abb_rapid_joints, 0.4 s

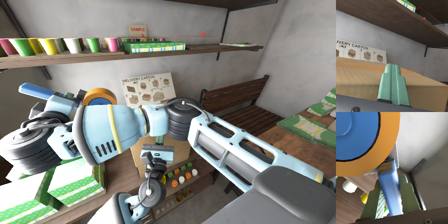R joints 112 -8 -88 84 0 -93 -145, 602 125 431, 100 -2 1, 2 60 -80, 22. L joints 58 3 -74 103 -63 -50 83, 480 -154 294, 81 -47 34, -50 -87 0, 0. Torso joints 453. Base. Head -25 34. Camera 165 -37 607, 75 -35 -56, -42 -91 0
T_ROB_R: MoveAbsJ [111.7,-7.6,-87.6,84.2,0.0,-93.2,-145.2], vmax, fine, tool0;
T_ROB_R: g_MoveTo 21.9;
T_ROB_L: MoveAbsJ [58.2,2.6,-73.5,102.7,-62.8,-50.3,82.9], vmax, fine, tool0;
T_ROB_L: g_MoveTo 0.0;
Set_torso [453.3];
Set_base [0.0,0.0,0.0];
Set_head [-24.9,34.4];

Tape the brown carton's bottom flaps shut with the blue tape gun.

T_ROB_R: MoveAbsJ [111.3,-13.1,-92.3,77.0,0.3,-91.4,-149.9], vmax, fine, tool0;
T_ROB_R: g_MoveTo 0.4;
T_ROB_L: MoveAbsJ [58.1,2.6,-73.6,102.4,-62.6,-50.3,83.0], vmax, fine, tool0;
T_ROB_L: g_MoveTo 0.3;
Set_base [-0.1,0.1,0.0];
